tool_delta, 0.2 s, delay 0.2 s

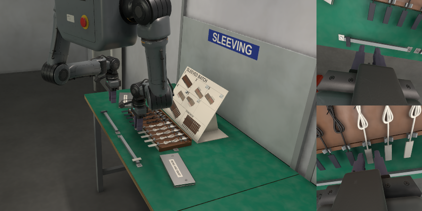R -72 770 1425, -1 100 0, 41 0 -91, 25. L -226 693 1588, 0 100 0, 41 0 -91, 23. Base. Camera 809, 2 41 91, 100 -4 0

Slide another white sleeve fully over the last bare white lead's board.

R499501492500500500498 L500500500 B500500500
